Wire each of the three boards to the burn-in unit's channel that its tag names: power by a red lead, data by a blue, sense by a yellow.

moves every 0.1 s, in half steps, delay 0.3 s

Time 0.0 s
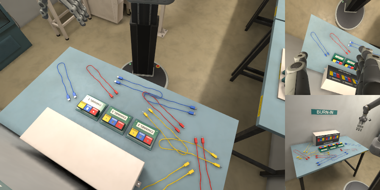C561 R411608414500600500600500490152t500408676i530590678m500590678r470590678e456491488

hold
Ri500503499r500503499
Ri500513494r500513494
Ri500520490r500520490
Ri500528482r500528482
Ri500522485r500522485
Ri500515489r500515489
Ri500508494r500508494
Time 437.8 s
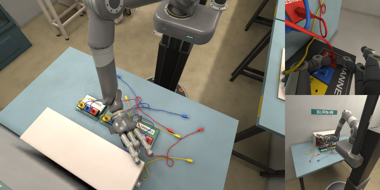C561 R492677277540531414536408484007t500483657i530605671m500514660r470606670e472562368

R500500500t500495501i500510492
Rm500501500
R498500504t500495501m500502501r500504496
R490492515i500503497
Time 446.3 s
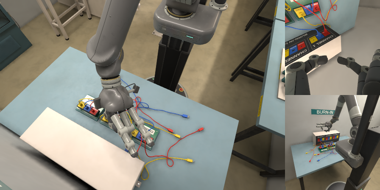C561 R481633288512569429555435447026t500474658i530625657m500524660r470625657e514505379

R502536508454522467500
R500542507454522467500
R499544505455518469500e393610481
R503548505457514472500e404624476
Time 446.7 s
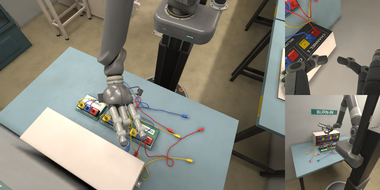C561 R482638289512545412533414461026t500474658i530625657m500524660r470625657e498515377

R505556504461508474500e409636485
R502560503465504477500
R500564504474502483500
R500570504486502492500
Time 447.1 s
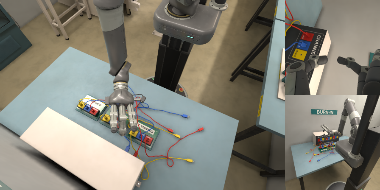C561 R482647290508514401510401487026t500474658i530625657m500524660r470625657e477540373

R503562501
R502546499499500498500
R500526500
R501510502
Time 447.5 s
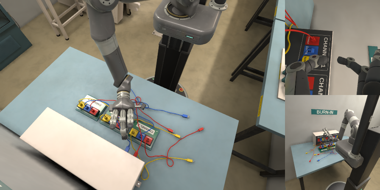C561 R481661290507501400502400500026t500474658i530625657m500524660r470625657e466564374

hold
hold
hold
hold
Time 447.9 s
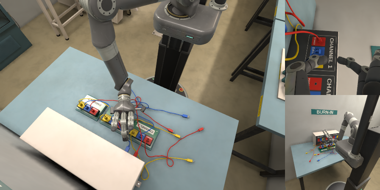C561 R482665290507500400502400500026t500474658i530625657m500524660r470625657e466567374

R500512500
R502528499
R503540498
R504546495
R507542484t500499500
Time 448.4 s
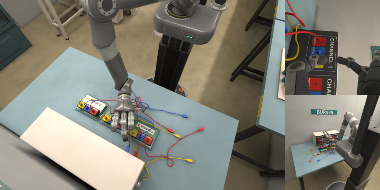C561 R482667290507501400502400500026t500474658i530625657m500524660r470625657e466570373

R509536473t500498500e514532477
R506522468503500501500
R504510467t500495501
R499504475t500493503
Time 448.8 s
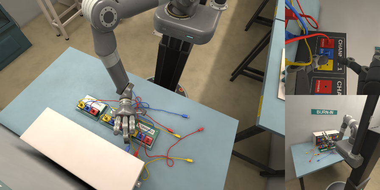C561 R483676287508500400502400500023t500478656i530625657m500524660r470625657e467579370

R499502482
R497500488t500492503
Rt500492503
Rt500492504
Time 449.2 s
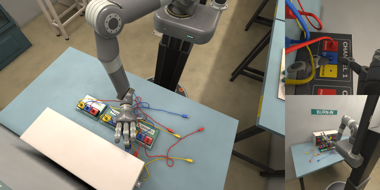C561 R483677282508501400502400499023t500477656i530625657m500524660r470625657e469579368

hold
R501504497t500501503m500496500
Rt500505501m500495500
hold
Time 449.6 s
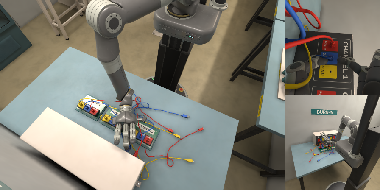C561 R483677282508502400502400498026t500475657i530625657m500524660r470625657e469579367

Rt500499500m500495500
Rm500495500
Rm500495500
Rt500497501m500495500
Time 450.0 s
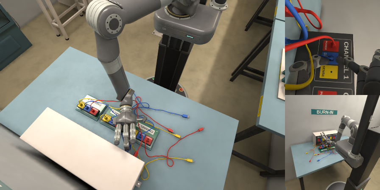C561 R483677282508502400502400498015t500480657i530625657m500519660r470625657e469579367

Rm500495500
Rm500495500
Rt500504499i500499501m500494497r500499501
Rt500512495i500496503m500483489r500494505
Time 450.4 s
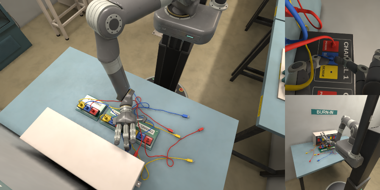C561 R483677282508502400502400498011t500479657i530625657m500513661r470625657e469579367

Rt500519490i500492506m500473480r500493506
Rt500520489i500492507m500470478r500492506
Ri500492506r500492506
Ri500492506r500492506
Ri500492506r500492505
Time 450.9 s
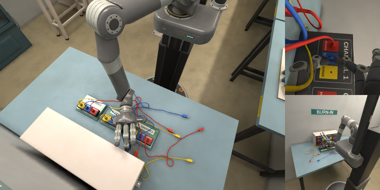C561 R483677281508501400502400499007t500483656i530618662m500513660r470618662e469579367

Ri500497502m500469477r500492505
Rr500492505
Rr500492505
R499500498i500499501r500492505
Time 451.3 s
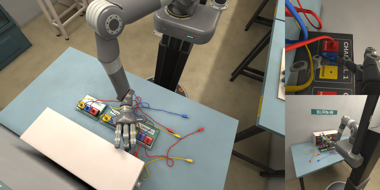C561 R483677281508501400502400499006t500483656i530608671m500513660r470608669e469580367

R497500495i500497502r500492504
R497500490
R494500487i500499500
R494500483t500518490r500497501
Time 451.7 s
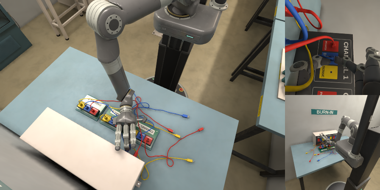C561 R483677281508501400502400499006t500483656i530607671m500513660r470600674e469580367

R493500481i500499500
R493500481i500496502
Ri500494503
hold
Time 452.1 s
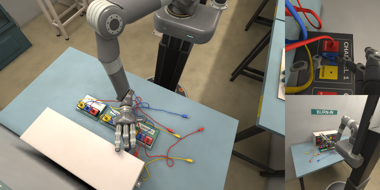C561 R483677281508501400502400499006t500484656i530605671m500513660r470595676e469580367

Ri500495502
hold
R494500483i500496502m500468478
R493500481
R492500479
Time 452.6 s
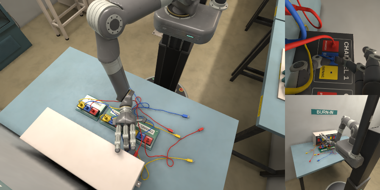C561 R483677281508501400502400499007t500484656i530597675m500513660r470594676e469580367

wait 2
R497500490
R500500500t500517490m500469478
R501500502t500511494i500507496m500477485r500508496
Rt500500499i500517491m500495495r500517491
Rt500492501i500527482m500509499r500525484
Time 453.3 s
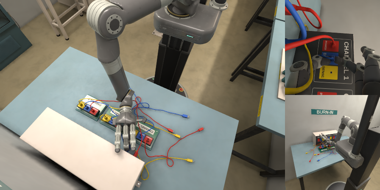C561 R483677281508501400502400499006t500484656i530596676m500513660r470594676e469580367

Rt500490502m500511500
Rt500490502i500512490m500512500r500514490
Rt500490503m500506501
Ri500506494m500502500r500505496
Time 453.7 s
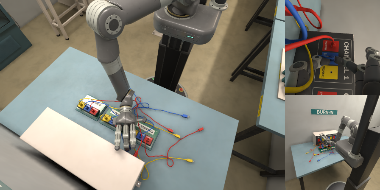C561 R483677281508501400502400499012t500481656i530616665m500516659r470613666e469580367

Rt500493502m500499500
Rt500494502i500505496
R501502502t500494502
R503502512
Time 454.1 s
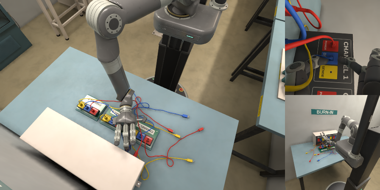C561 R483677281508502400502400498027t500474657i530620661m500525660r470624658e469579367

R505500523i500504496
R497494534
R492484540t500497501
R491464531i500504496
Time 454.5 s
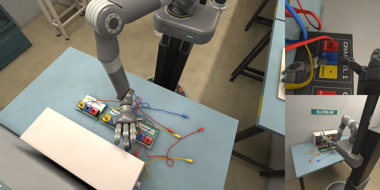C561 R484677284508502400502400498029t500472658i530623659m500524660r470625657e468579369

R493444516t500502500e499448510
R492442507t500504499
R490448503
R489460505t500503499
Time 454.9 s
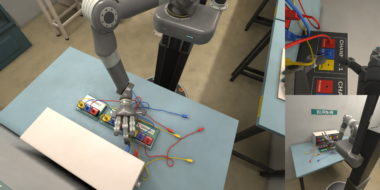C561 R482671290507502400502400499031t500469659i530621660m500524660r470625657e466571372

R490470506
R495484503
hold
Rt500501500
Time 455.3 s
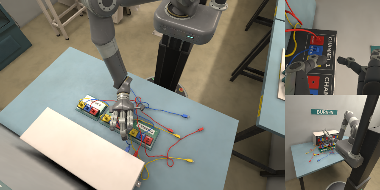C561 R480661291507502400502400498028t500473658i530622660m500524660r470625657e466562375

hold
R500496500t500503500i500503497m500498500
R501472502t500503498i500502498m500495498r500498502
R500448504501498502500t500502499i500503497m500498500r500500501
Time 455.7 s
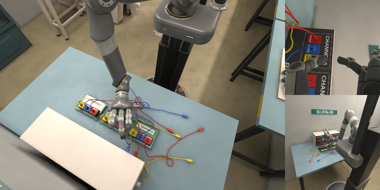C561 R480660291508501400502400499027t500474658i530622660m500524660r470625657e466561375

R499434503507486508500t500503498i500502498m500495498r500497502
R500432500516470514500t500499501i500504496m500501501r500500499
R499446494526458519500t500500501i500503497r500501499e575394480
R498464492536454525500r500503497
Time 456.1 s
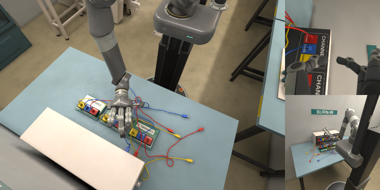C561 R480650292512504401504400497021t500476657i530621661m500521659r470624658e469550376

R495476489541456529500i500503497r500503497
R497482488545460531500i500503497r500505496
R498488485549464534500r500503497
R500494484551468537500i500503497
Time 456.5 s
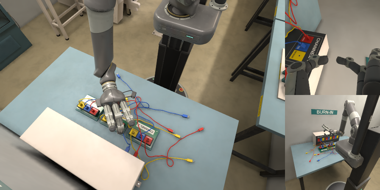C561 R480642291536527411522405480022t500476658i530619662m500521660r470621661e486529372

R501500486549474543500i500507494r500505496
R502504487549478545500i500507494r500505496
R503508486548482548500
R506512487544484550500r500503497
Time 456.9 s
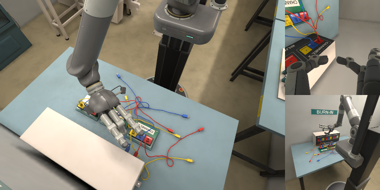C561 R480641289543570442557430457022t500476658i530618663m500521660r470619662e506520365

R507516489541484552500e621518452
R506520491537484553500
R506530491529488543500
R506540494520492530500
